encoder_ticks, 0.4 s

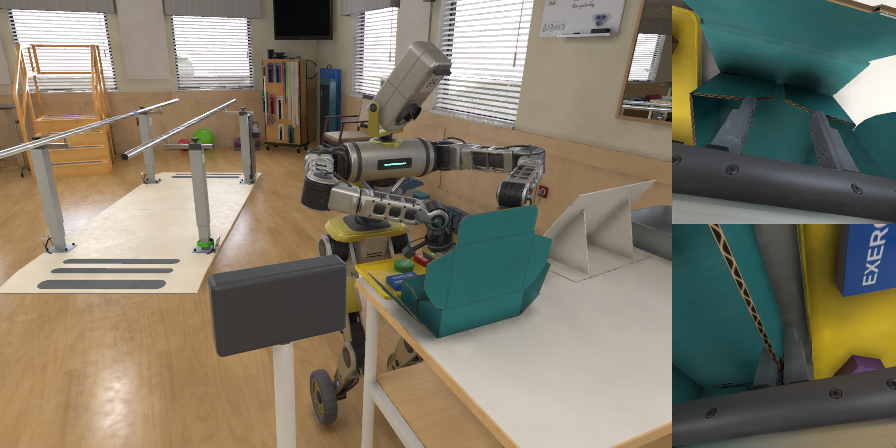R joints 91 23 -101 94 95 -65 -24, 442 -3 829, 0 26 -96, -100 -6 -2, 3. L joints 97 22 -100 76 97 -84 -34, 522 100 882, 2 0 -100, 100 6 2, 57. Torso joints 329. Base. Camera 1340 -657 1399, -88 33 -35, 35 94 1
3081,2306,900,3115,3133,1309,1773,3,3150,2303,916,2914,3154,1090,1663,57,329,0,0,2048

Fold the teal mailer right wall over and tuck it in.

3130,2324,953,3121,3194,1236,1763,16,3140,2302,911,2914,3155,1094,1662,58,328,0,0,2048
